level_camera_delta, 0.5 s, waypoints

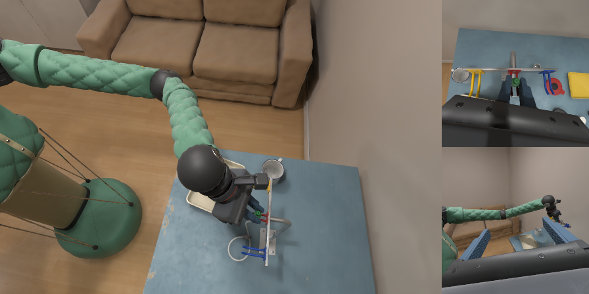R -472 348 -32, 57 7 82, 81 -23 -55, 110. L 78 554 129, 57 79 -22, -36 0 -93, 17. Camera 925, -1 87 49, 100 1 0

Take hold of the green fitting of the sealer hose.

R500500500500500500500 L455319512500500500484
